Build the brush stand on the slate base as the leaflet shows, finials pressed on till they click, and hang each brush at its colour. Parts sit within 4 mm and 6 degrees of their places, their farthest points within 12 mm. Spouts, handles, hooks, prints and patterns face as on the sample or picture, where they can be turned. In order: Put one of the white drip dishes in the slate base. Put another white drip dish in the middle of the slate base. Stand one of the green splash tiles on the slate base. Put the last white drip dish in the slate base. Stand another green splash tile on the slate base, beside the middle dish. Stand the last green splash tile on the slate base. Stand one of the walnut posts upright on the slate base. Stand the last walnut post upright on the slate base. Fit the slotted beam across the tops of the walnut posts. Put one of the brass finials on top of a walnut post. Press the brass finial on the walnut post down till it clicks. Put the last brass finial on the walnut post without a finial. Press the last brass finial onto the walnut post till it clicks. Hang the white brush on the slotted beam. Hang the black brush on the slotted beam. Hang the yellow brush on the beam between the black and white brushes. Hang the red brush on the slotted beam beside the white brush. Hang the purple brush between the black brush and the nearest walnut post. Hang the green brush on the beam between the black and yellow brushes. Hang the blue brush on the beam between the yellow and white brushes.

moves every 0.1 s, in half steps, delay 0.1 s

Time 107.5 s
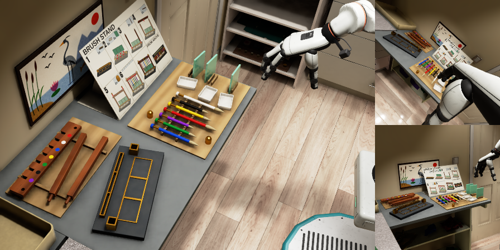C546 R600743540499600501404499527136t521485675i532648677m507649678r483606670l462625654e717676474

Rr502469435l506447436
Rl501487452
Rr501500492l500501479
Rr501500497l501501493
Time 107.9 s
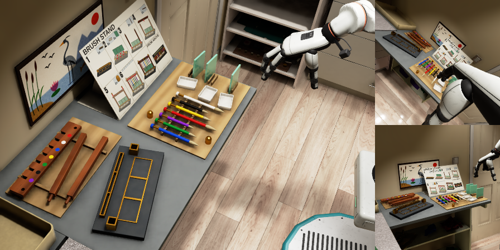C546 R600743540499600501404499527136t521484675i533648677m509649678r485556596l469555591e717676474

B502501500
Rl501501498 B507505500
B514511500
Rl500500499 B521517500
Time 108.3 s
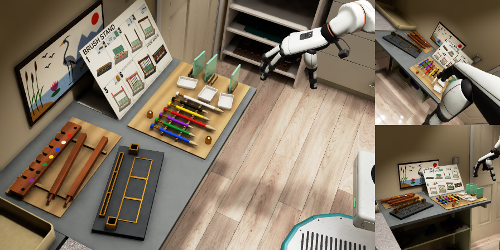C546 R598742539499600501404499527136t521484675i533648677m509649678r486557594l470556586e715676474

B528522499
B534527499
B539530500
R498500500 B544533500
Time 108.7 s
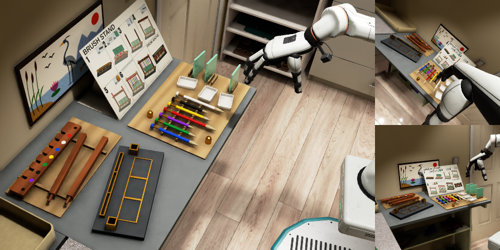C546 R583743533499600501404499527136t521484675i533648677m509649678r486556594l470555585e702676468

B548537499
B551540499
B552541499
B554542499
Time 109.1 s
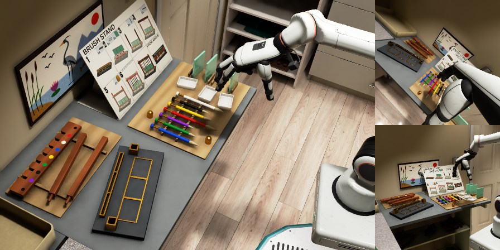C546 R558743523499600501404499527136t521484675i533648677m509649678r486556594l470555585e677676458

B555542499
B555542500
B552540500
Ri501500500 B550539499
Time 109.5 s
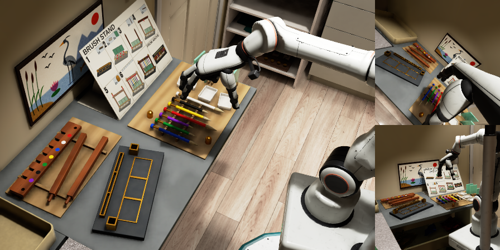C546 R529743511500600501404499527136t521484675i533648677m509649678r486556594l470555585e649676447

B547537499
B543533499
B538529500
B533525500
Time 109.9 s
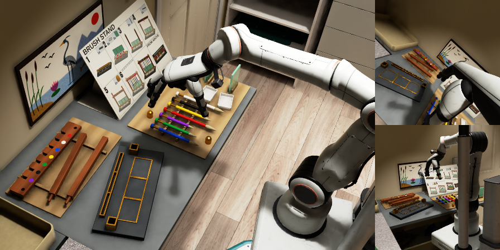C546 R506743502500600501404500528136t521484675i534648677m509649678r486556594l470555585e625675437

B527521500
B520516499
B513511499
B506505500
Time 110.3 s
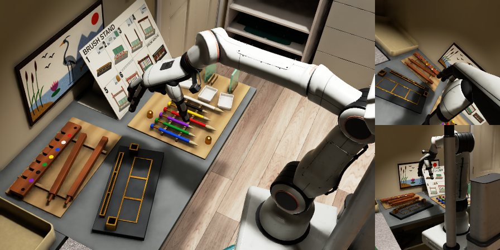C546 R493743497500600501404500528136t521484675i534648677m509649678r486556594l470555585e610675431

hold
hold
hold
hold
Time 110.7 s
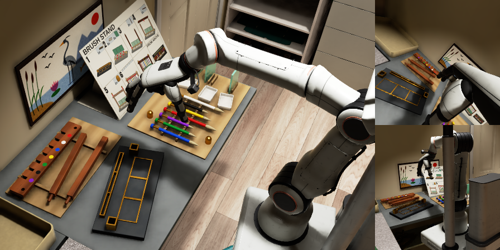C546 R493743497500600501404499528136t521484675i534648677m509649678r486556594l470555585e609675430

hold
R500506500e500506500
R500520500e500520500
R502536500e500534500
R502546500e500540500
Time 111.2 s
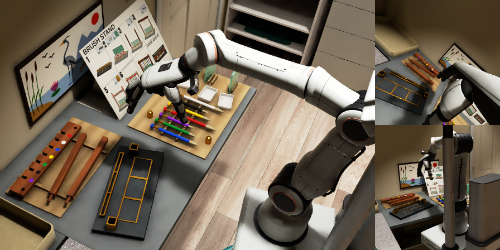C546 R493745497500600501404499528136t521484675i534648677m509649678r486556594l470555585e609677430

R500546500e500540500
R500542500e500540500
R500534500e500540500
R502520500e500536500
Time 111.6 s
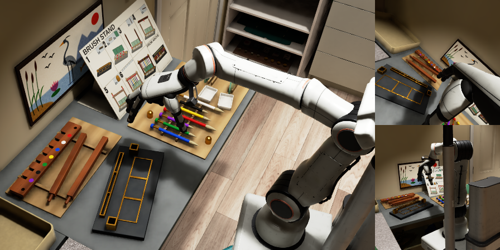C546 R493755497500600501404499528136t521484675i534648677m509649678r486556594l470555585e609686430

hold
hold
R500500500
hold
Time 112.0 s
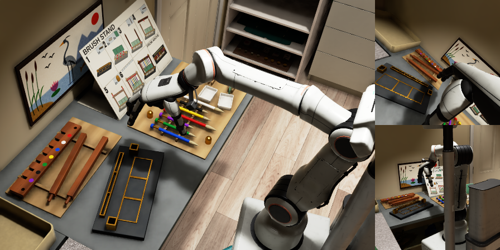C546 R493757497499600501404499528136t521484675i534648677m509649678r486556594l470555585e609691430

hold
R509504515t500505501i500492501m500494500
R517510533500502500500t500511501i500486501m500489500
R526516552500504500500t500511501i500487500m500488500
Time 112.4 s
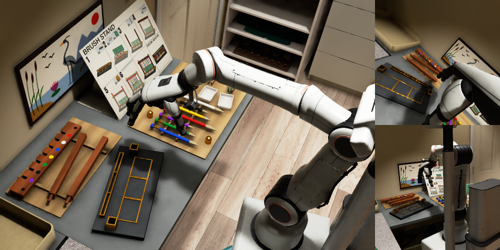C546 R493758498500600501404499528136t521486676i534646678m509648678r486556594l470555585e608690430

R537520569500504500500t500512500i500489500m500488500
R543524583500506500500t500512500i500488500m500488500
R547528592500506500500t500512500i500487500m500488500
R548528596500506500500t500513500i500488500m500488500
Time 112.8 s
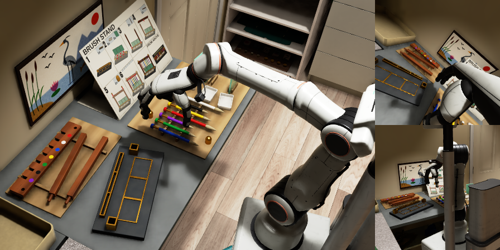C546 R501762512499600500405499531107t522502677i534628678m509631678r486556594l470555585e603690430

R547528594500506498500t500512500i500488500m500488500
R547528594502506499500t500511500i500488500m500488500
R549528594502508499500t500510500i500495500m500488500
R549528592502508499500t500508500i500496500m500495500
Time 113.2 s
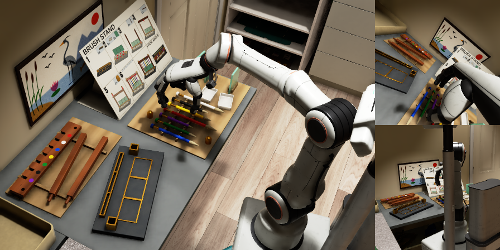C546 R511768533499600500406499535075t522517677i534611678m509616678r486556594l470555585e595688438

R547528594502506499500t500502500m500496500
R547528594502506499500t500503500
R547528592502506499500t500504500i500497500m500496500r500501499l501500499
R547528592502506500500t500501500i499500500m500499500r500501500l501500500
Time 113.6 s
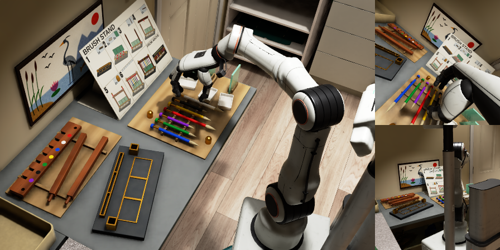C546 R522775553499600499408500539063t522523677i534608678m509608678r486556594l470555585e589688451

R547530592502506500500t499500500i500501500
R547530592502506499500t500499500
R544532587502506499500
R536542571502506499500
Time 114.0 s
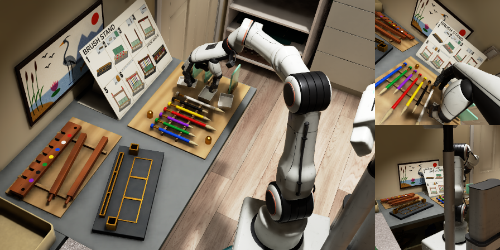C546 R533781574499600499410500543061t521525677i534608678m509607678r486557593l470555585e587691467

R526550552
R514546528
R502534507
R497516497
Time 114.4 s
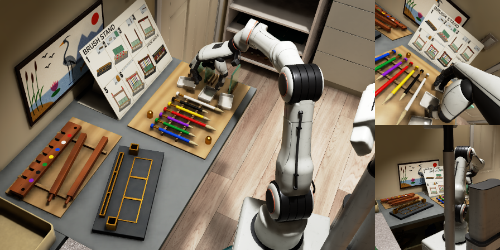C546 R540791586499600499411500545061t521525677i534608678m509607678r486557593l470555585e586696479

R497502495502502500500
hold
hold
hold
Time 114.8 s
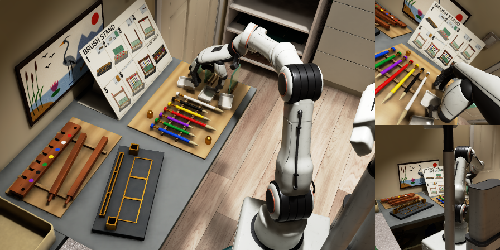C546 R539793586499600500411500546061t521525677i534608678m509607678r486557593l470555585e586696479

hold
hold
hold
R501498496
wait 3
R502510492500500498500
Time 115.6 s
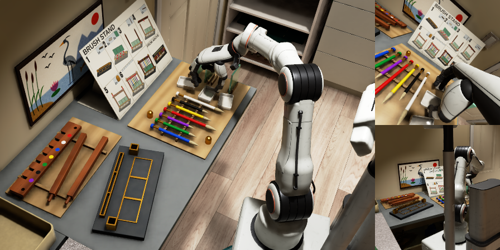C546 R539793586499600500411499546061t521525677i534608678m509607678r486557593l470555585e586696479

R505524489
R505536489
R503540495
R503536497500500498500
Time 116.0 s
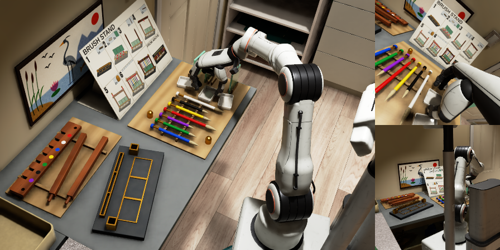C546 R540798584500600500411500546061t521525677i534608678m509607678r486557593l470555585e586696479

R502526499
R501512496
R501504496
hold
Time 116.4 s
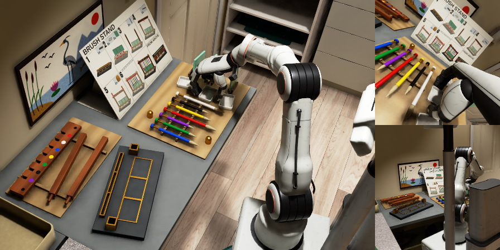C546 R541804584501600500411501546061t522525677i534608678m509607678r486557593l470555585e586697481

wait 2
Rt500505500i500495500m500495500
hold
Rt500505500i500495500m500495500
Rt500504500i500495500m500495500
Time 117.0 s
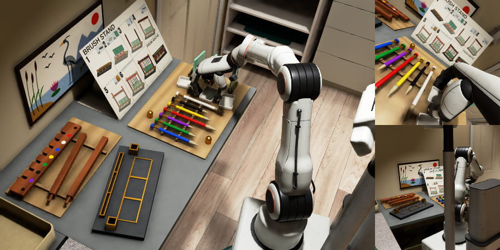C546 R541804584501600500411501546054t522529677i534604678m509604678r486557593l470555585e586697481

Rt500499500i500495500m501500500
Rt500505499i500498499m500497499l500500499
Rt501518496i499493498m500492497r499500497l500500497
Rt502530493i498489497m499487496r500500496l501500496
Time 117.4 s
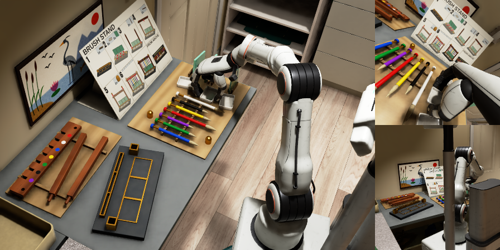C546 R541804584501600500411501546052t522528677i534601678m509602678r486557593l470555585e586697481

R499490498t502531492i498486497m499486495r500500496l501501496
R499474498t502531492i498485497m499485495r500500496l501501496
R495456488m500484495r500500496l501501496
R488442472r500501496l500501497
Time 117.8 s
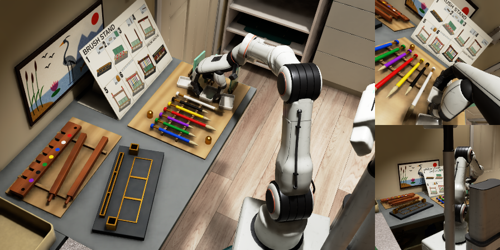C546 R540802584501600500411501546048t521532676i533601678m508601678r486557589l470556580e586696480

R476446447500496500500r500501496l500501497
R464468419499494498500r499501496l500501497
R456488405499494498500
R453494400498494500500r499501497l500501497
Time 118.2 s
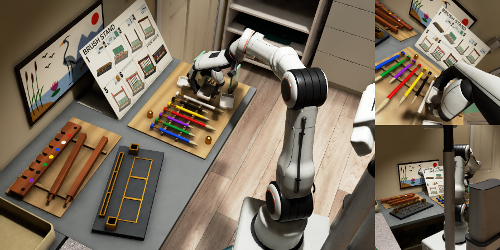C546 R535793573501600500410501544048t521532676i533601678m509601678r486558583l470558576e586692469

R455494400496492499500
R456494401496492499500
R456494401496492499500r500502499l500501499
R455494400496492499500
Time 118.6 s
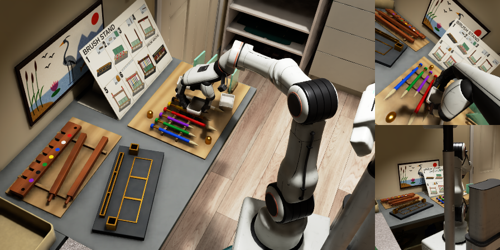C546 R525792552503600500408503540048t521532676i533601678m509601678r486559581l469559573e588689454

R454494402496494499500
R456494403496494499500
R456492401496492499500
R455492400496492499500
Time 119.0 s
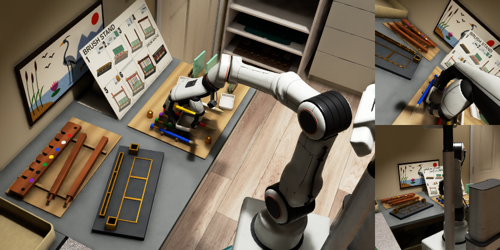C546 R515791530504600498407504535048t521532676i533601678m509601678r486560580l469560572e593688441

R456494403496492499500
R456494405496494499500
R456494405496494499500
R454494402496492499500
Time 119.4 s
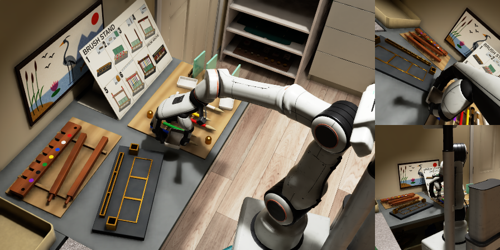C546 R505789509506600497405506530048t521532676i533601678m509601678r486560580l469560572e600689434

R456494401496492499500
R454494402496494501500
R454494402496494501500
R456494403496492499500
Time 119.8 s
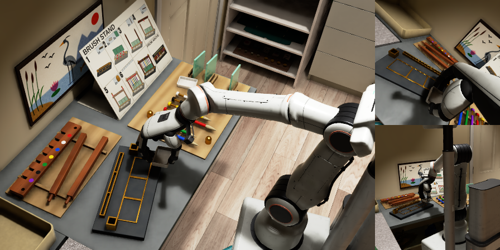C546 R495788487507600496404508525048t521532676i533601678m509601678r486560580l469560572e606690434

R456494405496492499500
R454494404496494501500
R454494402496494501500
R456496403494492499500
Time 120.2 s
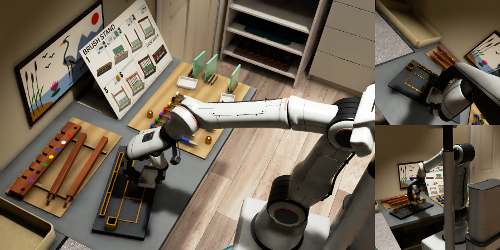C546 R485787466508600496402509520048t521532676i533601678m509601678r486560580l469560572e607689439

R459506416
R464528436496496501500
R475538461498496501500
R487536486
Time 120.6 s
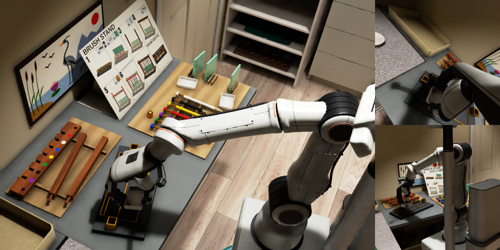C546 R476790447510599494402511516048t521532676i533601678m509601678r486560580l469560572e600688442

R496524501
R499510504498500501500
hold
R501498502
